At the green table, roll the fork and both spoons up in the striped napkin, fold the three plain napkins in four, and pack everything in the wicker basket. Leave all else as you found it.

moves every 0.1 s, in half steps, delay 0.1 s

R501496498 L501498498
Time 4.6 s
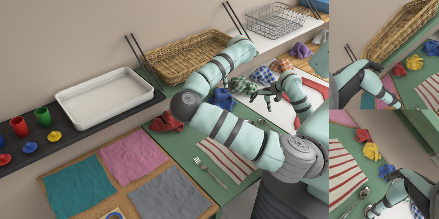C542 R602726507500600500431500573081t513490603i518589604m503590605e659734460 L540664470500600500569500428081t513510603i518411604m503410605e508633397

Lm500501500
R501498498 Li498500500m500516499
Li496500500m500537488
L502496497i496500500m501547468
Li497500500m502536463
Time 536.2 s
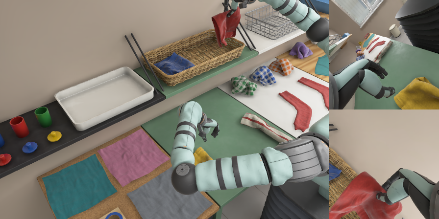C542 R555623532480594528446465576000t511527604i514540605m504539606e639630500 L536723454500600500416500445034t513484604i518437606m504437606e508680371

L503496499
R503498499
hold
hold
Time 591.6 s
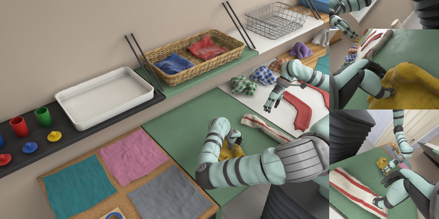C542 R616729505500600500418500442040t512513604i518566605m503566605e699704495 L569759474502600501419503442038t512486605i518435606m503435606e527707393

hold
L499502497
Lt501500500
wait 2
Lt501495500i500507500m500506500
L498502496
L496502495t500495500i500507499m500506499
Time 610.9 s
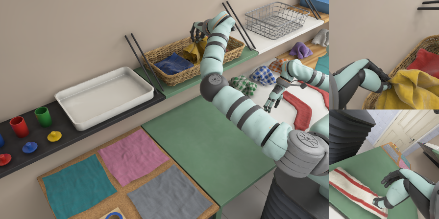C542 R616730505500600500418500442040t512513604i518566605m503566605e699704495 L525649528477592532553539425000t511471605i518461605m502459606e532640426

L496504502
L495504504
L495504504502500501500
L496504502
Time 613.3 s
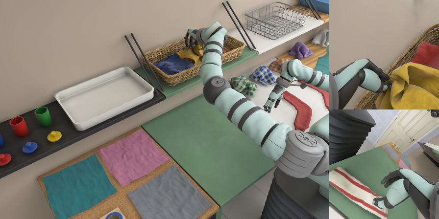C542 R616730505500600500418500442040t512513604i518566605m503566605e699704495 L519660536474589536551545427000t511471605i518461605m502459606e535646430

L496506500502500501500
L497506501
L497506501502500501500
L497506501503500502500
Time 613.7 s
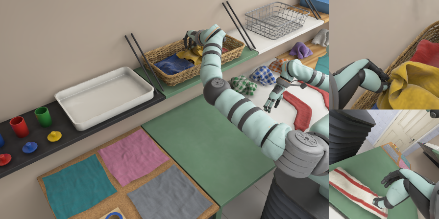C542 R616729505500600500418500442040t512513604i518566605m503566605e699704495 L519662537474589537551545427000t511471605i518461605m502459606e536647430

L497506501
L497506501
L496506500502500501500
L497506498
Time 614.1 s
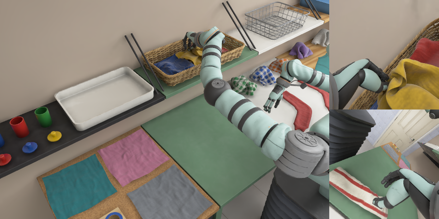C542 R616730505500600500418500442040t512513604i518566605m503566605e699704495 L518664539473588538551547428000t511471605i518461605m502459606e536649431

L498506499502500501500
L497508501
L496508500502500501500
L497506498
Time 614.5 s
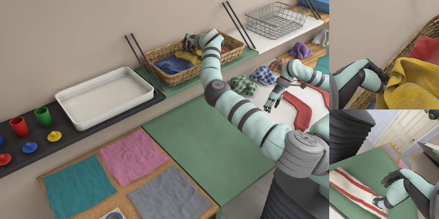C542 R616729505500600500418500442040t512513604i518566605m503566605e699704495 L517666539472588539550548428000t511471605i518461605m502459606e536650431

L498506499502500501500
L498506499
L498506499502500501500
L498506499
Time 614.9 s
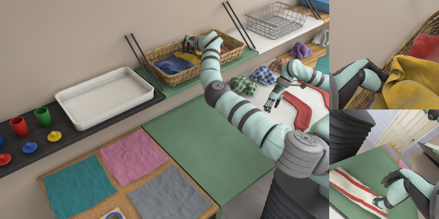C542 R616729505500600500418500442040t512513604i518566605m503566605e699704495 L516668540471587540550549429000t511471605i518461605m502459606e537651432

L498506499502500501500
Lt504480493
hold
hold
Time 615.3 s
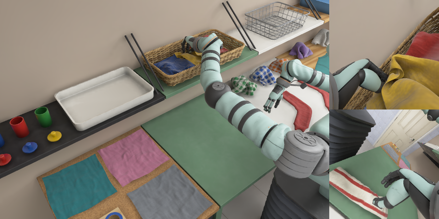C542 R616729505500600500418500442040t512513604i518566605m503566605e699704495 L516669541471587541550550429000t511471605i518461605m502459606e537652432

hold
L499498497498500499500t504482494i498509496m501505497
L499500497t503493497i499498500m501497499
L498500496498500496500t502504499i500485502m500486500
L498498496498500496500t502509500i500482502m501486500
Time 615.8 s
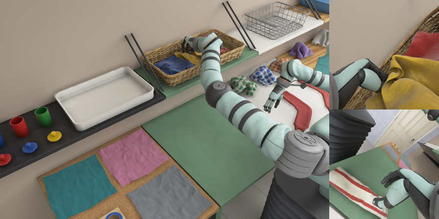C542 R616730505500600500418500442040t512513604i518566605m503566605e699704495 L516670541472588539550548428001t511469604i518457606m503454605e538652432

L500496496498500499500t502511501i500482500m501487500
Li500491499m501494500
Lt500504500i500497499
hold
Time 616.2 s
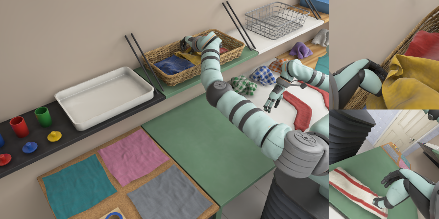C542 R616729505500600500418500442040t512513604i518566605m503566605e699704495 L516670541473588538551547428024t513479605i518442606m504443606e538651433

L500498496i500501500
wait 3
L500492496
L499486497
L499476497498500499500
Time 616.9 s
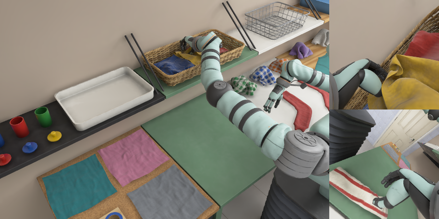C542 R616730505500600500418500442040t512513604i518566605m503566605e699704495 L516669541473588538551547428024t513480604i518443606m504443606e539651433

L499468497t500499500
L500462496498500499500
L500458493498500496500
L501456487498500496500
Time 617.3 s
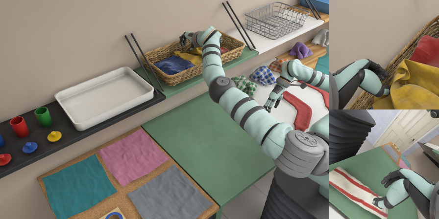C542 R616730505500600500418500442040t512513604i518566605m503566605e699704495 L516662541474589537551545427024t513479604i518443606m504443606e542646434

L505456480497500498500
L506458473497500498500e491474492
L508464470495500497500
L508470470491502495500
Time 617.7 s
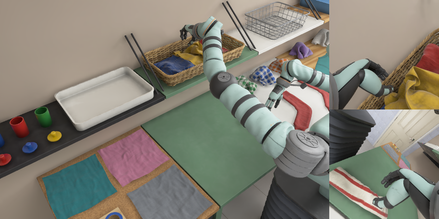C542 R616730505500600500418500442040t512513604i518566605m503566605e699705495 L517655538475591535552543426024t513479604i518443606m504443606e540642433

L507476472489504491500
L505478471485504489500
L505478471483504490500
L504480470484504491500
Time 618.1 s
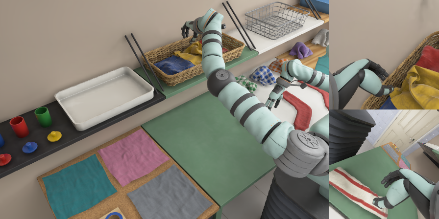C542 R616729505500600500418500442040t512513604i518566605m503566605e699705495 L518649532482595526553531421024t513479604i518443606m504443606e539637431

L505482468484504491500
L504484465483504490500
L504486465484504488500
L505488464485504489500
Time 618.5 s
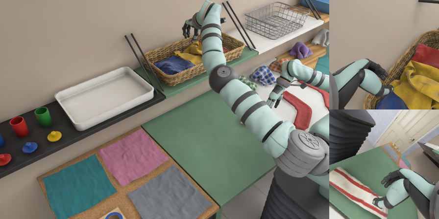C542 R616729505500600500418500442040t512513604i518566605m503566605e699705495 L520646525490599514552517416024t513479604i518443606m504443606e540634430

L505488464484504491500
L502492464486504492500
L503494467488504493500
L502496476491502495500
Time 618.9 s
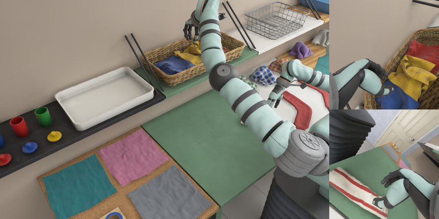C542 R616730505500600500418500442040t512513604i518566605m503566605e699705495 L521644518497600504550505413024t513479604i518443606m504443606e538632429

L503498483495500497500
L502498489497500498500
hold
hold
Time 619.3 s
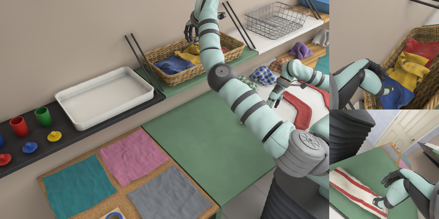C542 R616730505500600500418500442040t512513604i518566605m503566605e699705495 L521644516499600500549500413024t513479604i518443606m504443606e538632428

hold
L500498496501500498500t500505500i500495500m500495500
L499502497502500497500
L498506499502498497500
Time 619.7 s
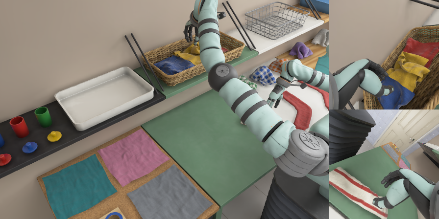C542 R616729505500600500418500442040t512513604i518566605m503566605e699705495 L521645516501600500549500413030t513482604i518439606m504439606e538632429

L498506499504498498500
L498508499505498496500
L497508498503498495500
L497506498503498495500
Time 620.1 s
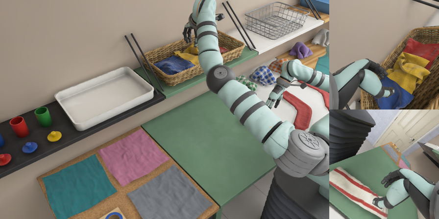C542 R616730505500600500418500442040t512513604i518566605m503566605e699705495 L520647517504600502551500414033t513483604i518438606m504438606e537634428

L498508499503498495500
L498508499503498495500
L498508499503498495500
L498508499505496496500
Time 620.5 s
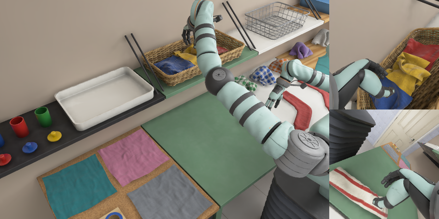C542 R616729505500600500418500442040t512513604i518566605m503566605e699705495 L520649518507600504552500414033t513483604i518438606m504438606e536635428

L498508499505496496500
L498508499502498497500
L498508499502498497500
L501508498503498495500
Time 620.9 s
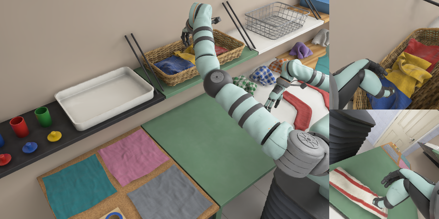C542 R616729505500600500418500442040t512513604i518566605m503566605e699705495 L519652519510599507554500416033t513483604i518438606m504438606e535638428

L501506498503498495500
L501508498503498495500
L501508498503498495500
L498508499505498496500
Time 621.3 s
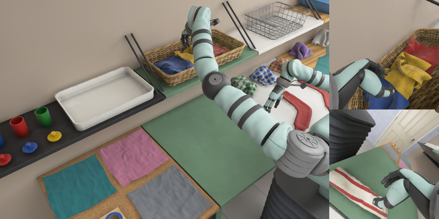C542 R616729505500600500418500442040t512513604i518566605m503566605e699705495 L520654519514599509555500417033t513483604i518438606m504438606e534639427

L499508497505498496500
L501508498503498495500
L501508498503498495500
L502508497502498497500
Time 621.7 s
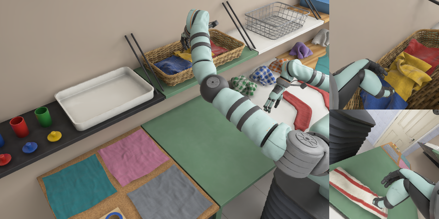C542 R616729505500600500418500442040t512513604i518566605m503566605e699705495 L520656520518598512557500418033t513483604i518438606m504438606e532642427

L502508497502498497500
L501508498503498495500
L501508498
L502508497504500498500
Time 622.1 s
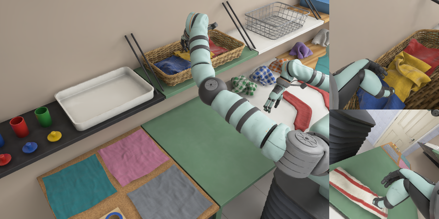C542 R616729505500600500418500442040t512513604i518566605m503566605e699705495 L520658521520597514558500418033t513483604i518438606m504438606e531643426

L502508497
L502508497501500498500
L504508498502500497500
L503508499502500497500
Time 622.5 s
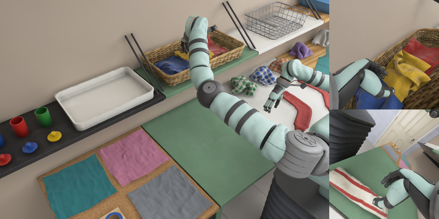C542 R616729505500600500418500442040t512513604i518566605m503566605e699705495 L520661521521597515558500418033t513483604i518438606m504438606e530645425

L501508498
L504508498501500498500
L504508498502500497500
L501508498502500497500
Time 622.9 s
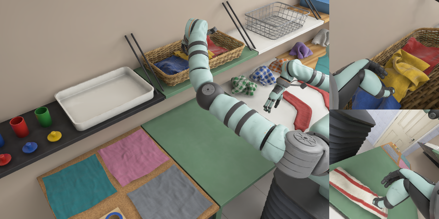C542 R616729505500600500418500442040t512513604i518566605m503566605e699705495 L521663521523596516558500418033t513483604i518438606m504438606e529647425

L501508498
L504508498503500499500
L504508498504500498500
L503508499502500497500
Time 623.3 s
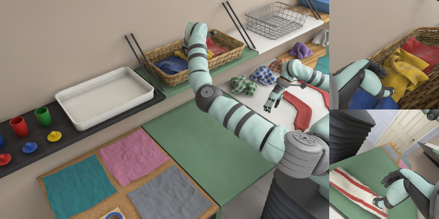C542 R616729505500600500418500442040t512513604i518566605m503566605e699705495 L521666522525595518558500418033t513483604i518438606m504438606e528650424

L503508499
L504508498501500498500
L504506498502500497500
L503506499
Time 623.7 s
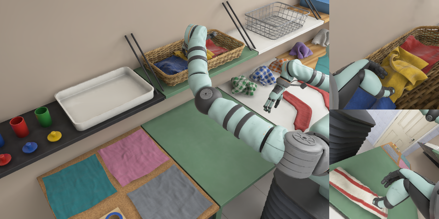C542 R616730505500600500418500442040t512513604i518566605m503566605e699705495 L522668522526595518558500418033t513483604i518438606m504438606e528651424

L503508499503500499500e500502500
L502504497
L500498496501500498500
hold
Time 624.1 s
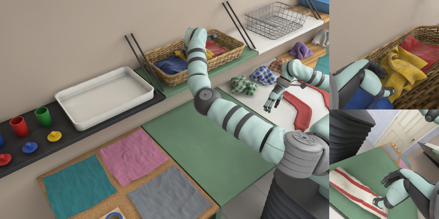C542 R616729505500600500418500442040t512513604i518566605m503566605e699704495 L522670523527594520558500418033t513483604i518438606m504438606e527652424

hold
L502498497
L505498499
L508496502502502501500
L513496505502504501500
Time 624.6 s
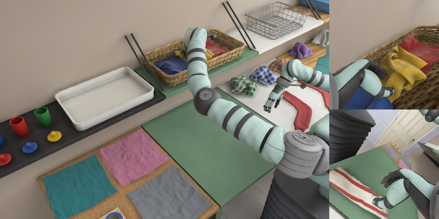C542 R616729505500600500418500442040t512513604i518566605m503566605e699704495 L523670523528594520557500418033t513483604i518438606m504438606e528652424

L517498507502504501500
L518498508503504502500
L518496508503504502500
L517496507503504502500
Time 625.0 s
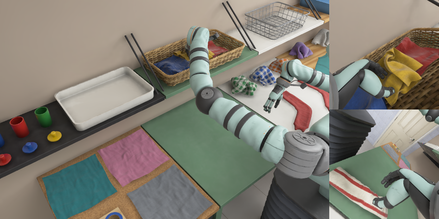C542 R616730505500600500418500442040t512513604i518566605m503566605e699704495 L526670526527594521555502416033t513483604i518438606m504438606e530652426

L517496507503504502500
L518496508502504501500
L518496508502504501500
L518494508502504501500
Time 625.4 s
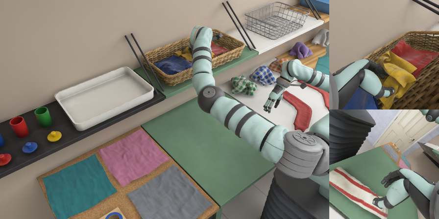C542 R616729505500600500418500442040t512513604i518566605m503566605e699704495 L530670528527594521552504415033t513483604i518438606m504438606e531652427

L518494508502504501500
L518494508503504502500
L515494506
L514494504
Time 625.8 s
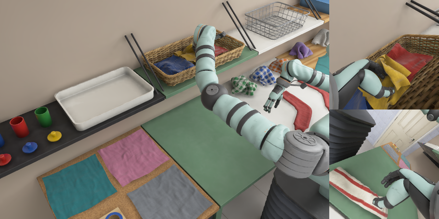C542 R616730505500600500418500442040t512513604i518566605m503566605e699704495 L534669531526594522550506413033t513483604i518438606m504438606e534652429

L509496501502502501500
L504496500
hold
hold
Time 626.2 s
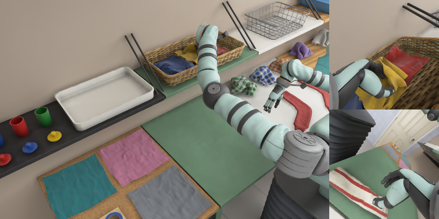C542 R616730505500600500418500442040t512513604i518566605m503566605e699704495 L536669532526594522549507413033t513483604i518438606m504438606e535651431

hold
L499492495t500504500i500497500m500497500
L495486493501498503500
L489478491499496509500t500503500
L483472490499496513500
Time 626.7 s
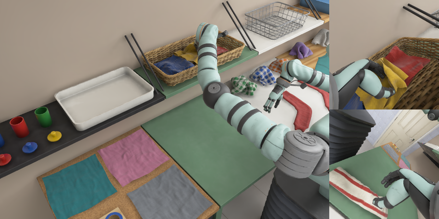C542 R616730505500600500418500442040t512513604i518566605m503566605e699704495 L535667532524594522549508413039t512486604i518435606m504435606e535650430

L481468493502496517500
L480466495502494520500
L479466500502492520500
L478470501502492520500
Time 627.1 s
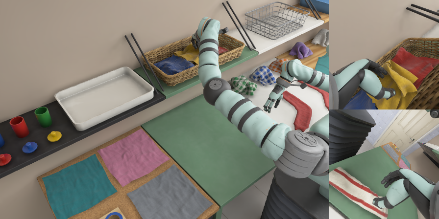C542 R616729505500600500418500442040t512513604i518566605m503566605e699704495 L530661532510597524551515416040t512487604i518435606m504435606e536645431

L479476504502492520500
L479484509504492521500
L476494514505492519500
L475500516506492517500
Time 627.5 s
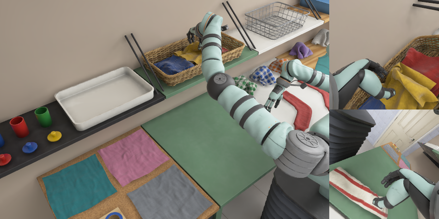C542 R616729505500600500418500442040t512513604i518566605m503566605e699704495 L525657534496597526553524419040t512487604i518435606m504435606e539643432

L474504517506492517500
L477508519504494516500
L483508513503496511500
L491504504503496506500
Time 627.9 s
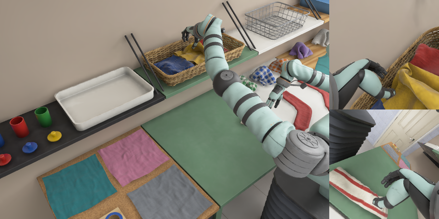C542 R616730505500600500418500442040t512513604i518566605m503566605e699704495 L519659539481594528554534423040t512487604i518435606m504435606e546643436

L495500497502498504500
hold
hold
hold
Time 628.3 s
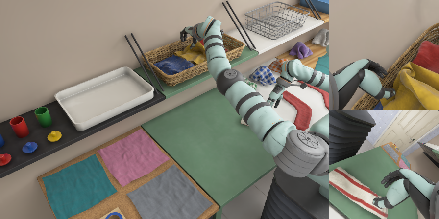C542 R616729505500600500418500442040t512513604i518566605m503566605e699704495 L517659540479593529554536424040t512487604i518435606m504435606e547643437

hold
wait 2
L502498492
hold
hold
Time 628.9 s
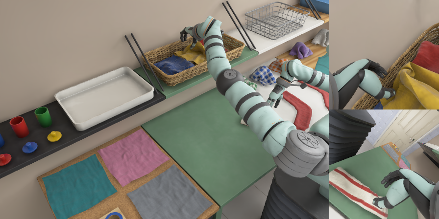C542 R616730505500600500418500442040t512513604i518566605m503566605e699704495 L518659540479593529554536424040t512487604i518435606m504435606e546643436

hold
hold
L500500496
L499504497
L499506497498500499500
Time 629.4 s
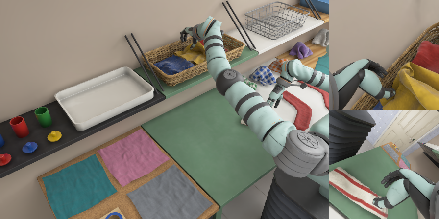C542 R616730505500600500418500442040t512513604i518566605m503566605e699704495 L518660540479593529554536424040t512487604i518435606m504435606e547643437

L500508496
L502508497
L500508496498500499500
L500508496
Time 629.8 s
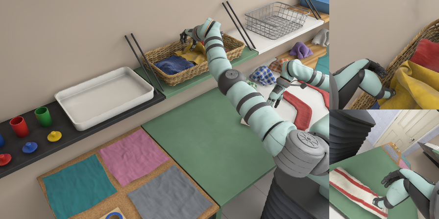C542 R616730505500600500418500442040t512513604i518566605m503566605e699704495 L517663541480594528554534423040t512487604i518435606m504435606e549644438

L500508496
L500508496498500499500
L500508496
L501508494
